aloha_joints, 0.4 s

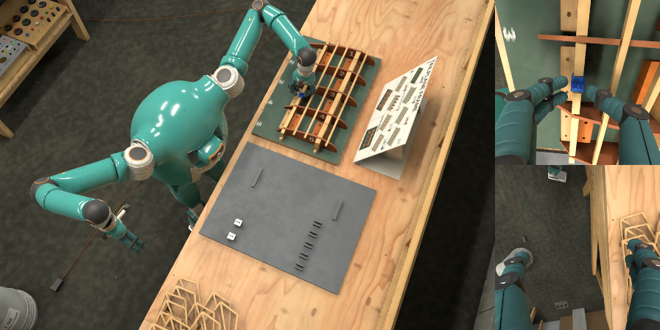R joints 101 131 -57 118 125 -110 10, 225 -455 237, 4 3 -100, 98 18 5, 126, tips 0 -75 146, 12 74 147, -12 74 147. L joints 106 133 -90 130 -72 91 36, 228 468 82, -5 -1 -100, 95 32 -5, 23, tips 0 19 145, 12 -20 147, -12 -21 146. Torso joints 467. Base. Camera 911 -470 1681, -35 30 -89, 73 68 -6
[1.843, 2.328, -1.574, 2.269, -1.255, 1.589, 0.632, 0.18, 0.000, 0.019, 0.145, 0.012, -0.020, 0.147, -0.012, -0.021, 0.146, 1.768, 2.285, -1.003, 2.060, 2.184, -1.927, 0.170, 1.00, 0.000, -0.075, 0.146, 0.012, 0.074, 0.147, -0.012, 0.074, 0.147, 0.467, 0.000, 0.000, 0.000]

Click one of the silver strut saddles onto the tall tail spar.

[1.859, 2.129, -1.442, 2.309, -1.161, 1.618, 0.894, 0.26, 0.000, 0.025, 0.145, 0.012, -0.024, 0.146, -0.012, -0.025, 0.146, 1.768, 2.285, -1.004, 2.059, 2.184, -1.927, 0.170, 1.00, 0.000, -0.075, 0.146, 0.012, 0.074, 0.147, -0.012, 0.074, 0.147, 0.467, 0.000, 0.000, 0.000]
